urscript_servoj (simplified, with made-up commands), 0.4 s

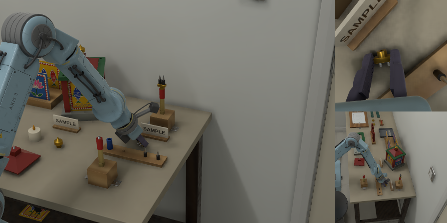R joints 4 35 -17 117 48 -2 151, 575 -185 17, 43 -30 -85, -55 -83 1, 25. Torso joints 417. Camera -615 -755 917, 79 33 -52, 37 -93 -1
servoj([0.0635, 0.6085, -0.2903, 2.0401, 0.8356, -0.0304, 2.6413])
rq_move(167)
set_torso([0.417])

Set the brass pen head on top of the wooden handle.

servoj([0.0343, 0.5981, -0.3281, 2.0383, 0.8349, -0.0027, 2.6331])
rq_move(202)
